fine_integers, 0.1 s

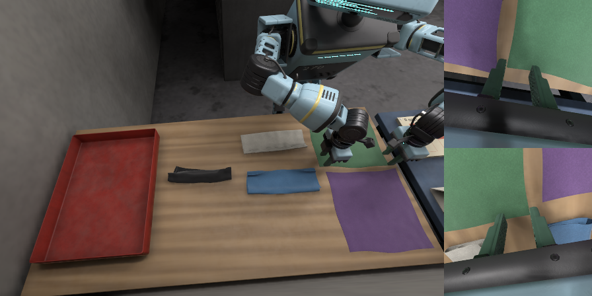R 546 -119 886, 0 0 -100, 100 -4 0, 34. L 566 112 887, 1 0 -100, -100 5 -1, 34. Base. Camera 878 -507 1597, -51 1 -86, 8 100 -4
54577,-11874,88594,22635,21704,18,3372,56558,11181,88681,-21643,22703,-155,3373,0,0,0

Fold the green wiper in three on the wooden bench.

54577,-11874,88198,22666,21733,-7,3372,56564,11178,88271,-21655,22715,-89,3373,4,-7,0
